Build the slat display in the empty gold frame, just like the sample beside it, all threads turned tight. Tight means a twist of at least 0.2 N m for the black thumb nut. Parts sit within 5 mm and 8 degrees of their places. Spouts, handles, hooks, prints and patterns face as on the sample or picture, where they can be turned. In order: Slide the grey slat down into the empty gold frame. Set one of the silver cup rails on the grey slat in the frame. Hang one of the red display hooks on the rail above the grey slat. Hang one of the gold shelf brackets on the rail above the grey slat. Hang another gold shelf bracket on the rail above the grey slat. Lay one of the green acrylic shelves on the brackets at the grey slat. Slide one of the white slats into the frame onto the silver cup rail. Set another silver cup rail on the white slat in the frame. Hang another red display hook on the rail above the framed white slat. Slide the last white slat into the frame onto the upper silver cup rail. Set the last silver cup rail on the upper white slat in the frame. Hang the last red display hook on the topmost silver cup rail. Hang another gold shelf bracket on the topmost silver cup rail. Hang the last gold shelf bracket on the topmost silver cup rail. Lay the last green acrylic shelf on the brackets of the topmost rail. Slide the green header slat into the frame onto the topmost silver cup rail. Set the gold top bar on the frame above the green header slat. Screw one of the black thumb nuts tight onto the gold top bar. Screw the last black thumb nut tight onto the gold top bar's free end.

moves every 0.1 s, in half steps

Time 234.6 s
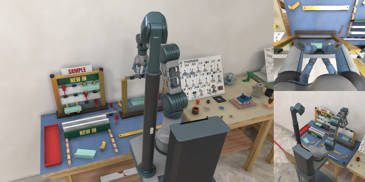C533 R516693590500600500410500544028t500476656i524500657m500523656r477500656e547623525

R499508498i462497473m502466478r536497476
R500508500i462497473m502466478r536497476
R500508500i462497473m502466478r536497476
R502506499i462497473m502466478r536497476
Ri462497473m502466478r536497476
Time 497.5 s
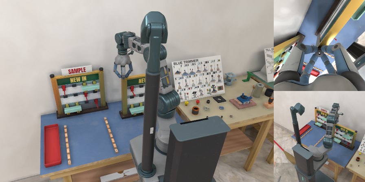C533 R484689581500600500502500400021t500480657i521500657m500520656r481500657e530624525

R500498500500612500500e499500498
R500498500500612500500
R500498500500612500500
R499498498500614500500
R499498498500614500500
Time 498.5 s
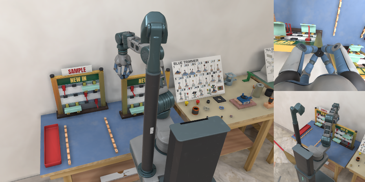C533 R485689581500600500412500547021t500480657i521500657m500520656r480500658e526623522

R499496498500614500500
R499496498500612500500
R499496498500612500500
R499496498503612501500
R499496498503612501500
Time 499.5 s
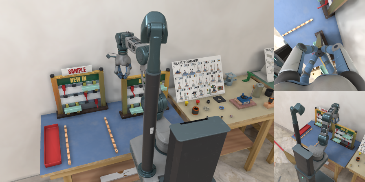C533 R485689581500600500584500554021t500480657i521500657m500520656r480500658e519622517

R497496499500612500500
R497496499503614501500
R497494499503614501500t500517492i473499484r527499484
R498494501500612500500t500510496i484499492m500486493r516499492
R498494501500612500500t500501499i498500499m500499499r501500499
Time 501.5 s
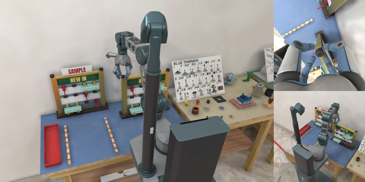C533 R484688581500600500572500569045t500468657i532500657m500532657r468500658e519622517

R500500500500388500500
R500500500500388500500
R501500502500386500500
R500500500500386500500
R500500500499388498500
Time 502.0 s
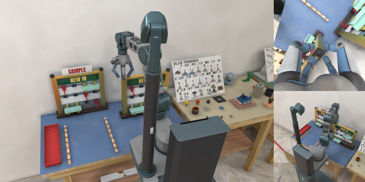C533 R484688581500600500476500597045t500468657i532500657m500532657r468500658e523622519

R500500500499388498500
R500500500500388500500
R502500499500388500500
R502500499499388498500
R500500500499388498500
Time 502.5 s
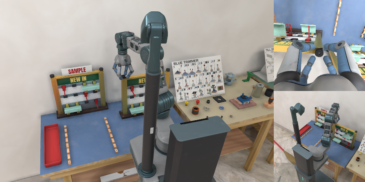C533 R484689581501600500404501529045t500468657i532500657m500532657r468500658e525622521

R498500501500388500500
R500500500500388500500
R502500499500386500500
R500500500499386498500
R500500500499388498500e512508511
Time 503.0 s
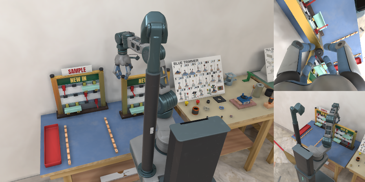C533 R484688581501600500427501432045t500468657i532500657m500532657r468500658e528623523

R500500500500388500500
R503500501498388501500
R500500500500388500500t500510500i490500500m500490500r511500499
R497500499500388500500t500511500i489500500m500489500r513500499
R500500500500408500500t500512500i489500500m500489500r513500500
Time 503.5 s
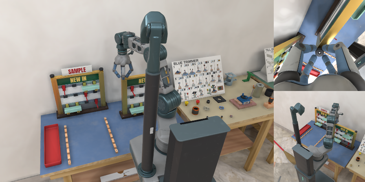C533 R484689581501600500511500401032t500475657i525500657m500526657r475500657e530624525

R500500500500452500500t500501500i498500500m500497500r502500500
R500500500500486500500t500505497i491500495m500492496r508500496
Rt500511493i481500489m500483490r517500489
Rt500514492i478500488m500481489r520500488
R500498500500522500500t500515492i476500486m500478487r523500486
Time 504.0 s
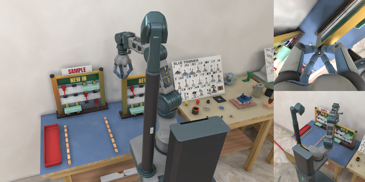C533 R484689581501600500531500405022t500479656i521500656m500520656r480500656e530625525

R500498500501564502500t500515492i475500486m500478487r523500486
R500498500501598502500t500512494i480500489m500482490r519500489
R500496500500612500500t500514493i477500487m500479488r522500487
R500496500500614500500t500516491i474500484m500476486r525500485
R500496500500614500500t500518490i471500482m500473484r528500483
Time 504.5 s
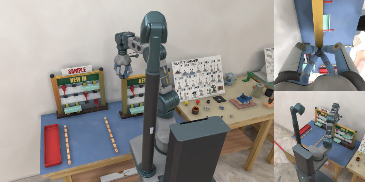C533 R484689581500600500443500417022t500480656i521500656m500520655r480500656e529624524

R499496498501614502500
R499496498500612500500r528500482
R499496498500612500500
R499496498500614500500t500517491i474500484m500476485r526500484
R499496498502614499500i473500484m500475485
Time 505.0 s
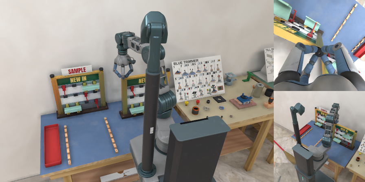C533 R484689581500600500400500507022t500479656i521500656m500520655r480500656e527623523

R499496498502614499500t500518490i471500482m500474483r528500482
R501496497501614502500m500474484
R499496498501614502500i471499482r528499482
R499496498500602500500
R500500500500458500500
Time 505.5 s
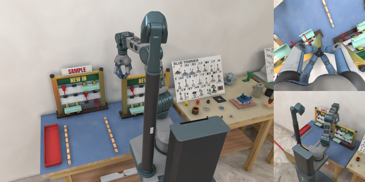C533 R484689581501600500440500580021t500480655i520500656m500520655r480500656e524622521

hold
hold
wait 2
Rt500509496i485499493m500486493r515499492
Rt500499500i499500500m500499500r499500500
Rt500498500i502500500m500502500r498500500
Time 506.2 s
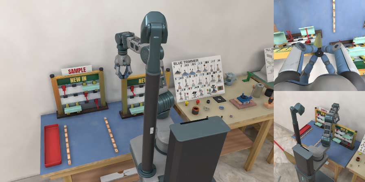C533 R484689581500600501418500557023t500479656i521500656m500521656r479500656e526622521

Rt500496500i504500500m500504500r496500500
R502500499t500491500i510500500m500509500r491500500
Rt500489501i511500501m500511501r489500501
Rt500492501r492500501
Rt500497501i504500501m500505501
Rr498500501
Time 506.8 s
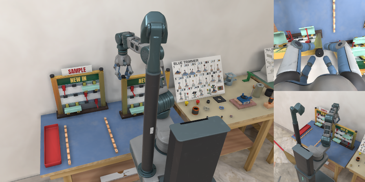C533 R485689581500600501418500557047t500467657i533500657m500533657r467500658e526622521

Ri501500500
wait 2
Rt500511500i488500500m500489500r512500500
Ri488500500
Rt500511500i488500500m500489500r513500499
Rt500503500i497500500m500497500r503500499
Rt500506497i491500496m500491496r510500495
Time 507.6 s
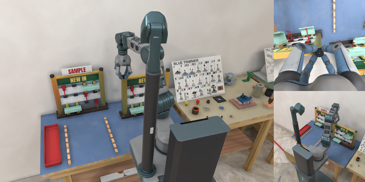C533 R485689581500600501418500557026t500478657i523500658m500523657r477500658e526622521

Rt500513493i479500489m500479489r522500489
Rt500520488i469500480m500469480r532500480
Ri469500480m500470481
R500498500500506500500i470500481
R500498500500516500500t500518490
R500498500500518500500
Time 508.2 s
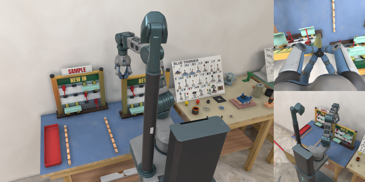C533 R485689581500600501420500560021t500480655i520500656m500521656r480500656e526622521

R500498500500514500500
R500500500500496500500
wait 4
Rt500511495i481500490m500481490r519500490
Rt500502500i497500499m500497499r503500499
Rt500498500i502500500m500502500r498500500
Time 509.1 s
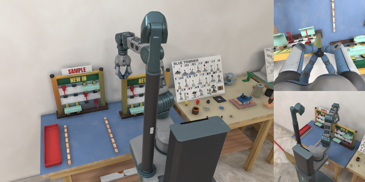C533 R485689581500600501420500560023t500479656i521500657m500522657r479500657e526622521

Rt500496500i504500500m500504500r496500500
Rt500492500i508500500m500508500r491500500
Rt500488500i512500500m500511500r488500500
Rt500491501i509500501m500509501r491500501
hold
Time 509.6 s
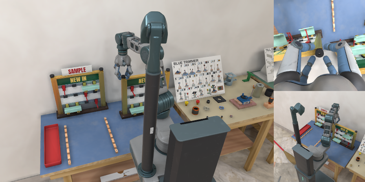C533 R485689581500600501421500561046t500467657i533500657m500532657r468500657e526622521

Rt500499501
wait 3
R500486500
R501472497
R502458492
R507454481
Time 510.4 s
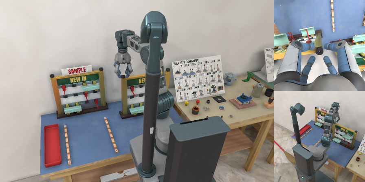C533 R485684580500600501421500561048t500467657i533500658m500533657r467500658e526622520

R516466457
R522482434
R528490424
R528494424
R524496433
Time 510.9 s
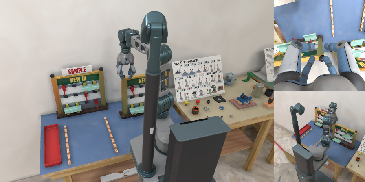C533 R490679566500600501421499561048t500467657i533500658m500533657r467500658e535618506

R519496443
R512496462
R508498479
R504498491
hold
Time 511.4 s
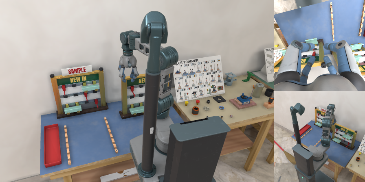C533 R494678555500600501421500561048t500467657i533500658m500533657r467500658e540618499

hold
hold
hold
hold
hold
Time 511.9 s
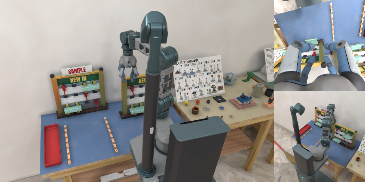C533 R493678555500600501421500561048t500467657i533500658m500533657r467500658e540618500

hold
hold
hold
hold
hold
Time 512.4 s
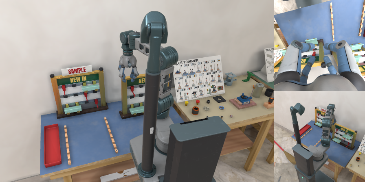C533 R493678555500600501421500561048t500467657i533500658m500533657r467500658e540618500

done
